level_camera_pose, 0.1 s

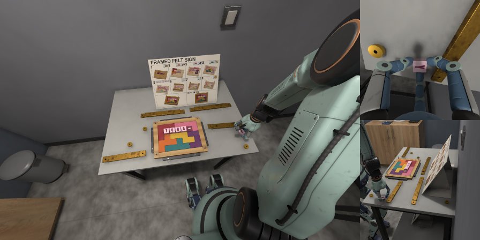R 368 641 319, 0 100 1, 10 -1 100, 31, tips 0 -24 146, 20 12 146, -19 11 145. Base. Camera 656, 0 85 53, 100 0 0
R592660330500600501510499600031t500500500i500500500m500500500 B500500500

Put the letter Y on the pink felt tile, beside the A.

R592657330500600501510499600016t500505499i495495498m503499499
